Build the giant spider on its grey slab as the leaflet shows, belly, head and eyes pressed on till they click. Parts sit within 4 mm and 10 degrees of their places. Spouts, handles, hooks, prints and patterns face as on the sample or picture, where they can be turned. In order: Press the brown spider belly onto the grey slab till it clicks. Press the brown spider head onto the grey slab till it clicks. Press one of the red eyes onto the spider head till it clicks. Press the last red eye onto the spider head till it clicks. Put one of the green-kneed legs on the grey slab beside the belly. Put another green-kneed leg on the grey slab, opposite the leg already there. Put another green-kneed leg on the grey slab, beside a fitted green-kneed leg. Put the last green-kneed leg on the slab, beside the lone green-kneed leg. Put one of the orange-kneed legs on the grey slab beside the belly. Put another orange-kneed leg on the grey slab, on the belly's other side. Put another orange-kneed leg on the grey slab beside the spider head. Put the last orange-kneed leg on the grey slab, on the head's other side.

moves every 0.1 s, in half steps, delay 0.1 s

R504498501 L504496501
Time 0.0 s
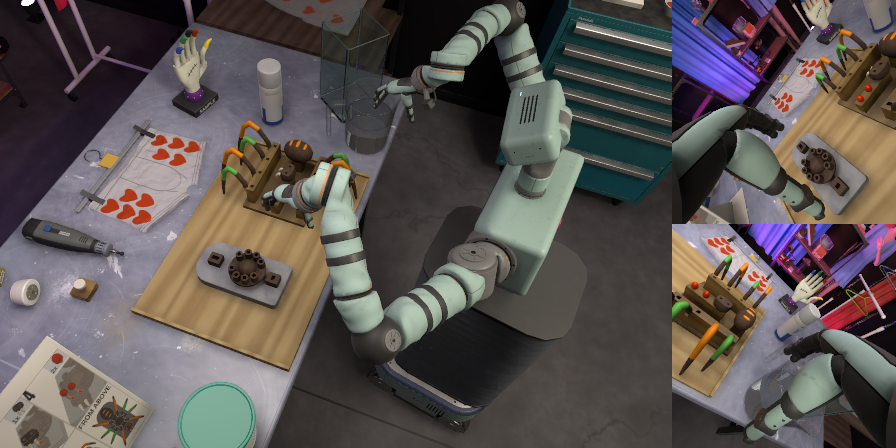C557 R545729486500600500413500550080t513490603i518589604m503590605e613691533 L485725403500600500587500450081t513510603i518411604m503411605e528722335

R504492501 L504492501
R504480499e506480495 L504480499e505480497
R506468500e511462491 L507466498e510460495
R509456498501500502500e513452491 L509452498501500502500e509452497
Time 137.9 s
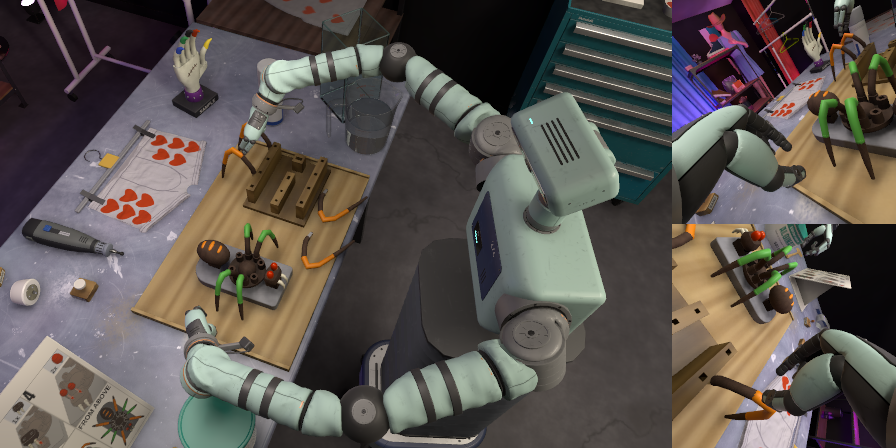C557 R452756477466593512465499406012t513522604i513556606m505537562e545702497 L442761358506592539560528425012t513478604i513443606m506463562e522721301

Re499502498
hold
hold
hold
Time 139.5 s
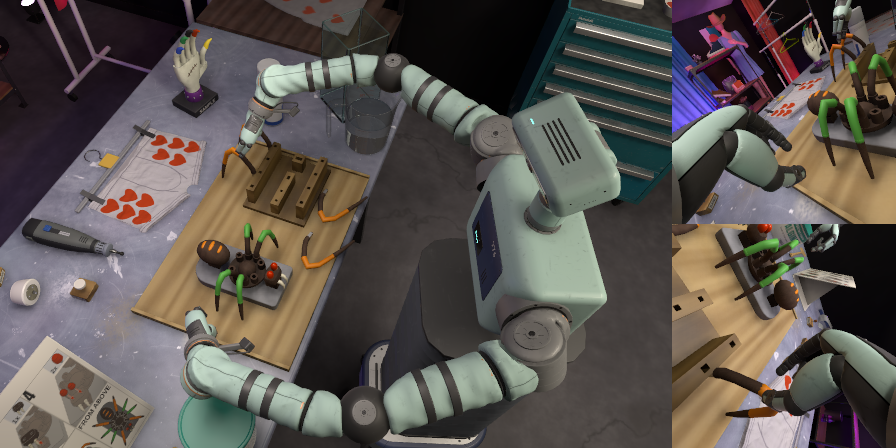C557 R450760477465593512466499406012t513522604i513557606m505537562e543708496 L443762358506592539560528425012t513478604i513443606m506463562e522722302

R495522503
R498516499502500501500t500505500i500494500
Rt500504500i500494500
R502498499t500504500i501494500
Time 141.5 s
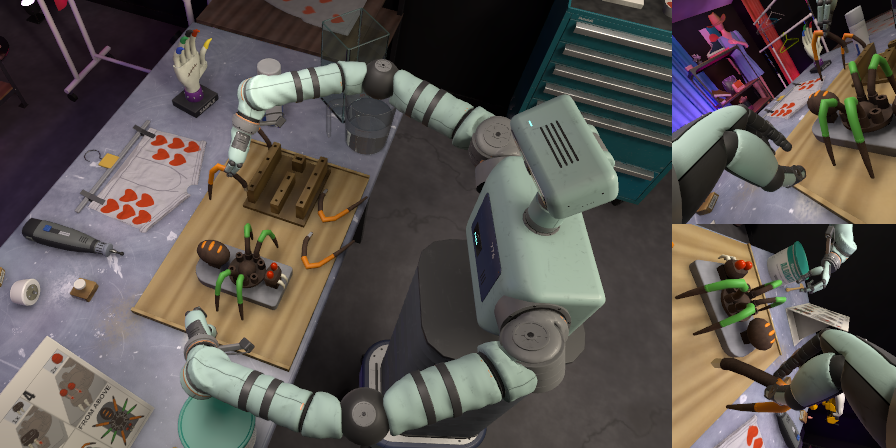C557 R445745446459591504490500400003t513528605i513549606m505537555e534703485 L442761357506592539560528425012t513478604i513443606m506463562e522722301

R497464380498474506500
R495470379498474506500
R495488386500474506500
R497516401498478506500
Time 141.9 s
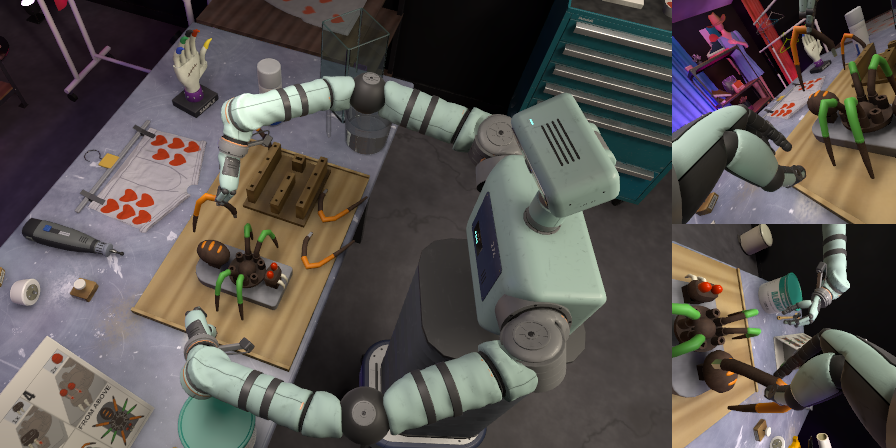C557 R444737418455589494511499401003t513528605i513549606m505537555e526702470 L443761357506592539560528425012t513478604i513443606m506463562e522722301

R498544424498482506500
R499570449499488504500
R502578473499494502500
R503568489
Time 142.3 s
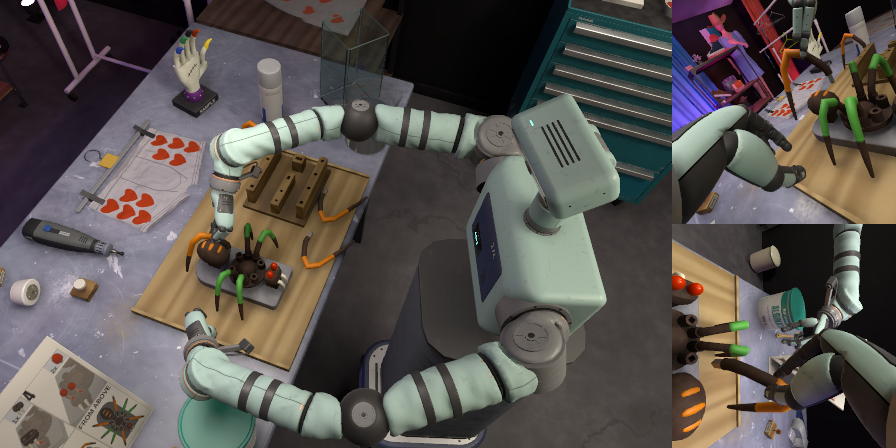C557 R442745401454588488524500403003t513528605i513549606m505537555e522709455 L442762357506592539560528425012t513478604i513443606m506463562e522722301

R505548497499498502500
R506520500
hold
hold
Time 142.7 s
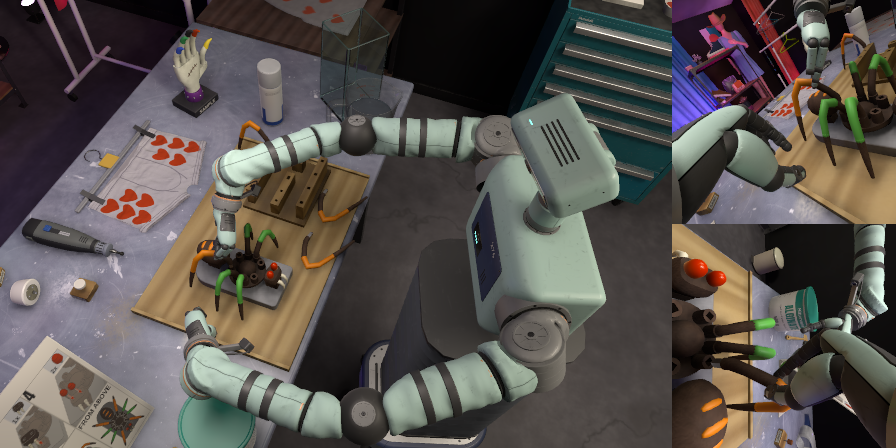C557 R442759398453587486527499404003t513528605i513549606m505537555e522715453 L442761357506592539560528425012t513478604i513443606m506463562e522722301

R504496501
hold
hold
hold
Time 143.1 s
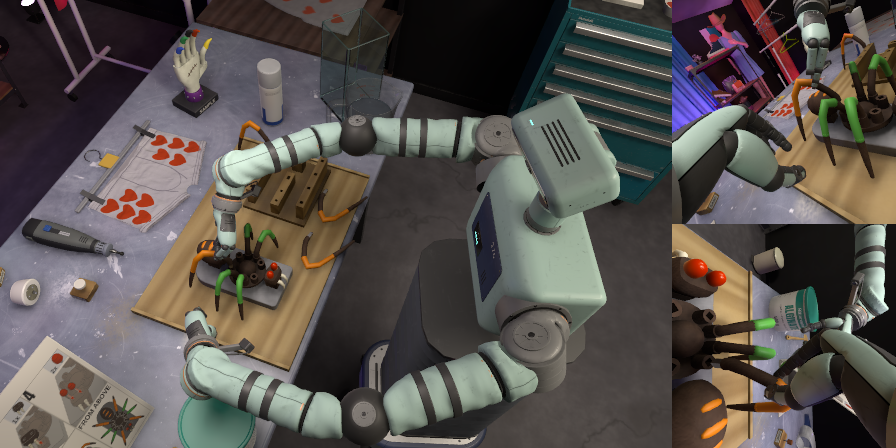C557 R442759398453587487527499404003t513528605i513549606m505537555e522715452 L443761357506592539560528425012t513478604i513443606m506463562e522722301

hold
R507496504
R509496505
R507496504
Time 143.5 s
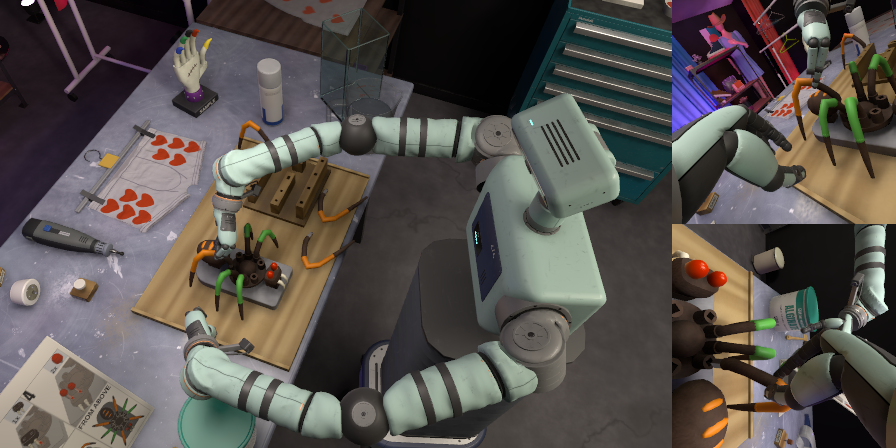C557 R442759399453587487527500404003t513528605i513549606m505537555e522715453 L442761357506592539560528425012t513478604i513443606m506463562e522722301

hold
hold
hold
R503500497
R501504496
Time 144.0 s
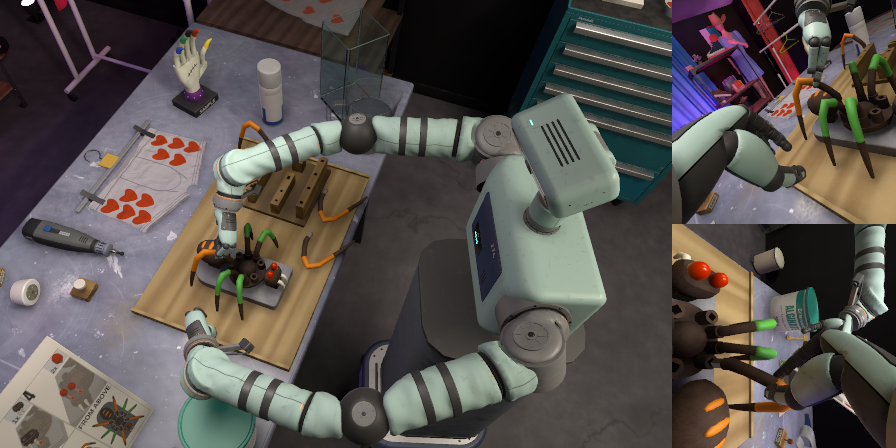C557 R443759399453587487527499404003t513528605i513549606m505537555e522715454 L443761357506592539560528425012t513478604i513443606m506463562e522722301

R502504499
R504502499
R506506502
R506508502
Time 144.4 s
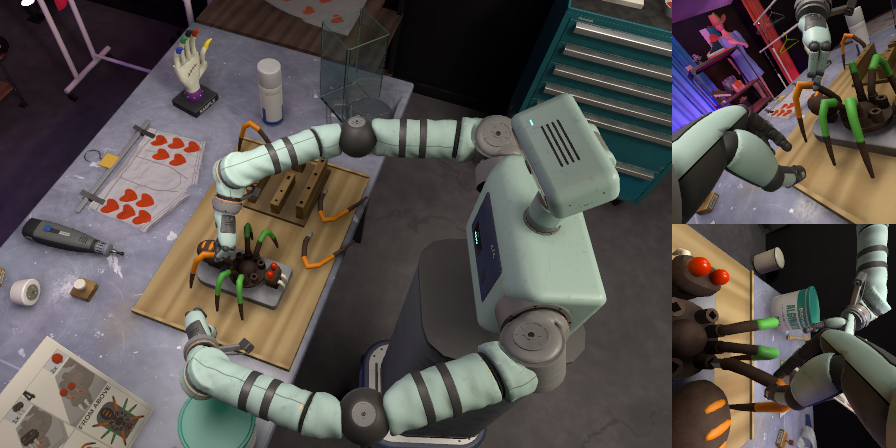C557 R442760398453587486527499404003t513528605i513549606m505537555e522716452 L442761357506592539560528425012t513478604i513443606m506463562e522722301

R504504501
hold
hold
R506498502
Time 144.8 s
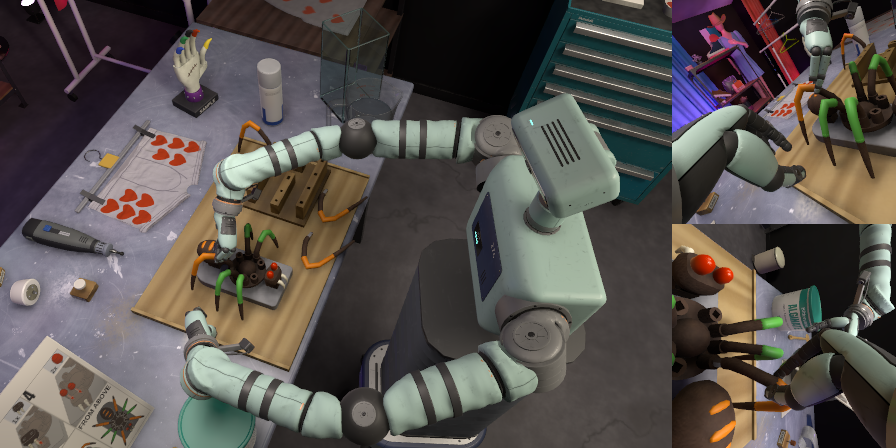C557 R442762398453587486527499404003t512528605i513549606m505537555e522717452 L443761357506592539560528425012t513478604i513443606m506463562e522722301

hold
Rt502508498m500501499
Rt503511497i502490497
R508500502t503519493i503483493
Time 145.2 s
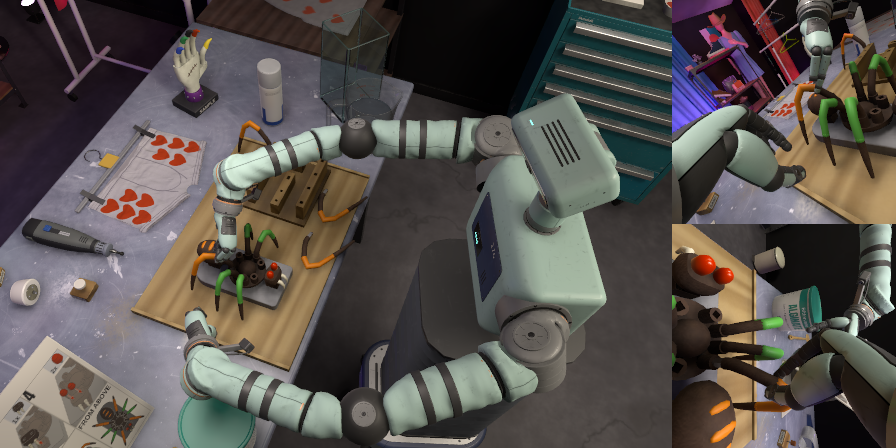C557 R442762398453587487527499404003t512528605i513549606m505538554e522717452 L443761357506592539560528425012t513478604i513443606m506463562e522722301

R510502503t504526488i505475487
R507504504
R505508504t504526488i505475487m500500499
R506516502
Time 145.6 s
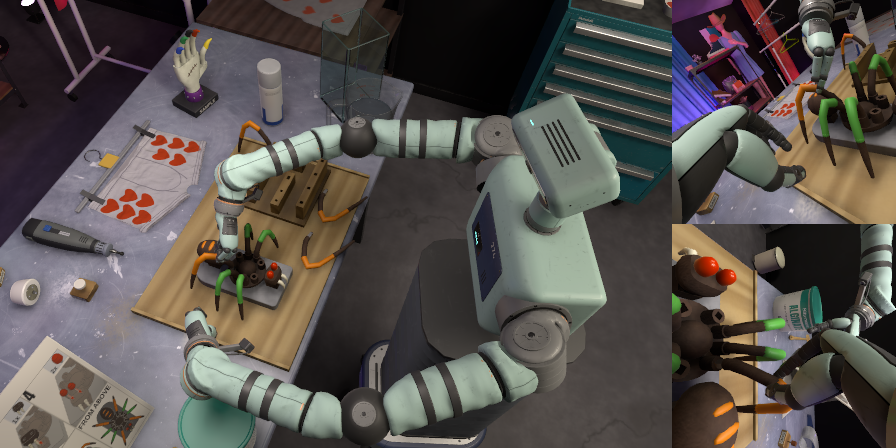C557 R443762398453587486527499404001t512529604i513548606m505538554e522718453 L443761357506592539560528425012t513478604i513443606m506463562e522722301

R507520504
R505518504
R505514504
hold
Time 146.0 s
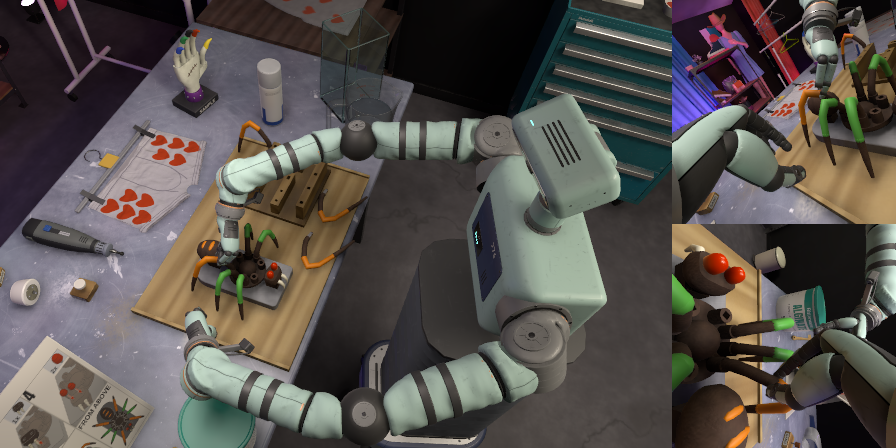C557 R443766398453587486527499404001t512529604i513548606m505538553e522720453 L443761357506592540560528425012t513478604i513443606m506463562e522722301

R505506504
hold
Rt506525489m500500499
Rt505519493i504480492
R506500502t502507498i501493498m500499500
R506494502t500499500i500501500m500500501
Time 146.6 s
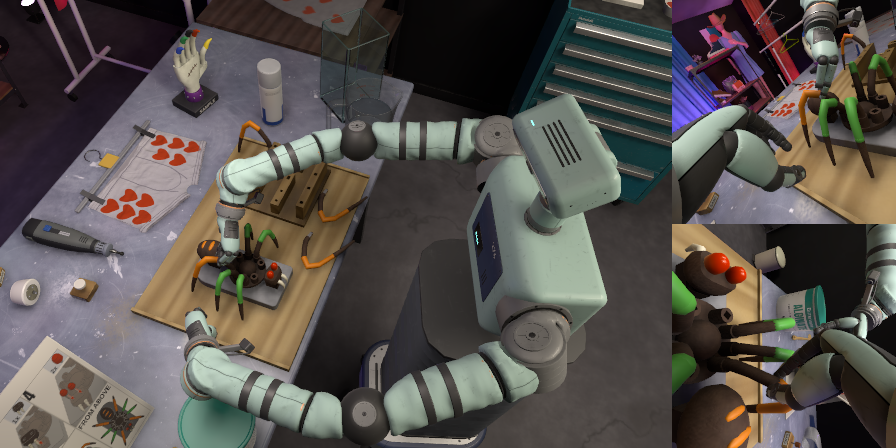C557 R443766398453587486527499404002t511529604i513549606m506538553e522720453 L443761357506592540560528425012t513478604i513443606m506463562e522722302

R504494501t500499500
Rt500499500i500501500
Rt500498500i500502500
R508490500
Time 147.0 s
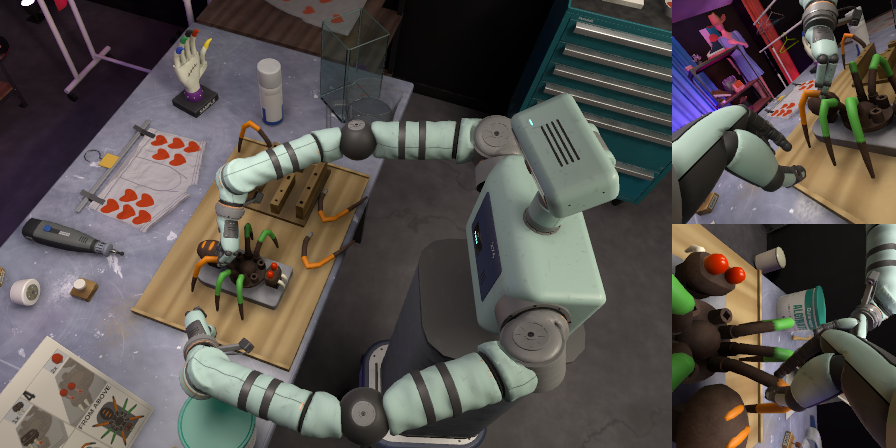C557 R443766399453587486527499404005t511527605i513551606m506538554e522720453 L442761357506592539560528425012t513478604i513443606m506463562e522722301

R519470506t500494499i499506499m500499502
R530450519500502500500t501496500i500505499m500499504e509470555
R533454556501508498500m500500504e520466579
R532468593499516496500m500500505
